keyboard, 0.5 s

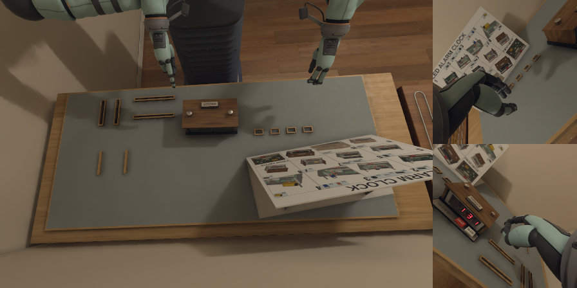R -165 539 381, 0 99 -13, 2 -13 -99, 0, tips 28 65 79, 24 92 102, 4 33 54. L 259 546 360, 0 100 0, 4 0 100, 21, tips 13 -22 105, 20 -56 106, 5 -56 105. Base. Camera 682, -5 96 26, 100 5 0

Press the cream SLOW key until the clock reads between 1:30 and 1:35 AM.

esc
